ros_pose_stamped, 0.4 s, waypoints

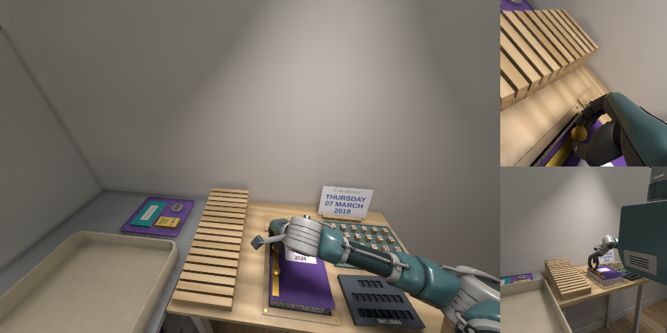R 470 -90 74, -1 -1 -100, 99 17 -1, 22, tips 14 28 124, 24 65 125, 6 64 124, -10 42 56, -22 42 51. Base. Camera 142 -3 607, 84 0 -55, 0 -100 0
pose: {position: {x: 0.4705, y: -0.0898, z: 0.0737}, orientation: {x: 0.644, y: 0.765, z: -0.005, w: 0.000}}
gripper: {position: 0.0216}
thumb: {thumb_x: 0.0145, thumb_y: 0.0276, thumb_z: 0.1240}
index: {index_x: 0.0236, index_y: 0.0648, index_z: 0.1253}
middle: {middle_x: 0.0061, middle_y: 0.0636, middle_z: 0.1241}
ring: {ring_x: -0.0097, ring_y: 0.0417, ring_z: 0.0559}
little: {little_x: -0.0217, little_y: 0.0415, little_z: 0.0509}
base: {forward: 0.0000, left: 0.0000, turn_left: 0.000}

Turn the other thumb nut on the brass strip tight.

pose: {position: {x: 0.4709, y: -0.0902, z: 0.0745}, orientation: {x: 0.304, y: 0.953, z: -0.005, w: 0.001}}
gripper: {position: 0.0276}
thumb: {thumb_x: 0.0147, thumb_y: 0.0257, thumb_z: 0.1240}
index: {index_x: 0.0236, index_y: 0.0691, index_z: 0.1252}
middle: {middle_x: 0.0061, middle_y: 0.0677, middle_z: 0.1241}
ring: {ring_x: -0.0097, ring_y: 0.0397, ring_z: 0.0579}
little: {little_x: -0.0217, little_y: 0.0405, little_z: 0.0519}
base: {forward: 0.0000, left: -0.0001, turn_left: 0.000}
